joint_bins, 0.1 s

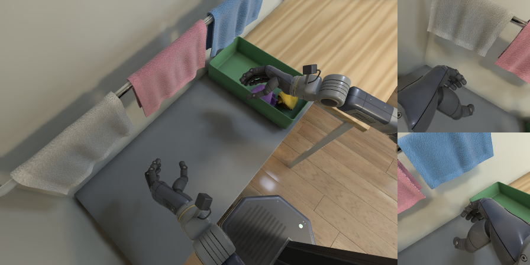R joints 100 44 -100 124 32 -43 87, 485 -220 195, 52 69 -49, 78 -62 -4, 50, tips 15 15 124, 21 79 125, 4 80 125, -13 80 122, -27 82 109. L joints -24 -6 17 127 2 -51 69, 488 121 199, 59 -65 -47, -76 -64 -7, 49, tips 15 -15 124, 21 -79 125, 4 -80 125, -13 -80 122, -28 -82 109. Torso joints 559. Camera 315 171 775, 28 -28 -92, -74 -67 -3

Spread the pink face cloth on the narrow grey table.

135 120 115 130 108 133 142 129 128 128 128 128 127 128 128 128 128 128 128 128 128 128 128 127 124 121 126 112 139 150 132 128 128 128 128 129 127 128 128 128 128 128 128 128 128 128 129
